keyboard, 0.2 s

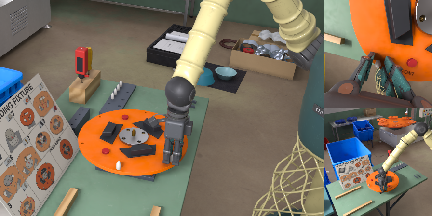R 102 800 1059, 0 100 -1, 22 1 98, 29. Base. Camera 911, 4 51 86, 100 -9 0

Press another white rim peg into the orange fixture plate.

> d1 r12
